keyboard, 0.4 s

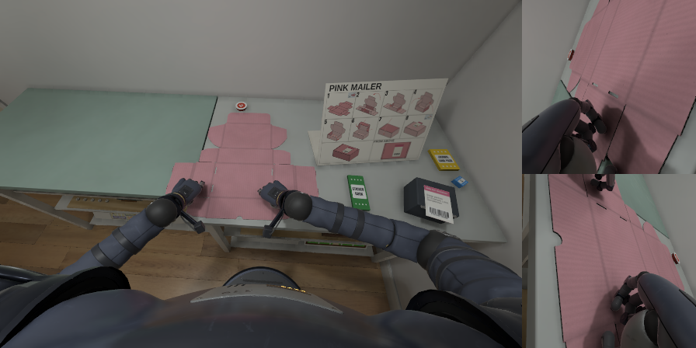R 41 657 290, 15 98 15, -71 0 71, 14, tips 13 26 107, 18 67 105, 6 44 69, -10 40 61, -21 39 56. L -250 658 312, -30 93 22, -46 6 -88, 25, tips 11 -18 107, 17 -73 106, 6 -44 65, -9 -41 58, -21 -41 52. Base. Head 4 58. Camera 1457, 0 85 53, 100 0 0

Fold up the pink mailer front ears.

R> z21 thumb 1 -19 2 index -2 13 3 middle 0 0 6 ring 0 1 4 little -1 0 3 L> thumb 0 4 0 index -1 -2 0 middle 0 -1 2 ring -1 -1 1 little 0 -1 0
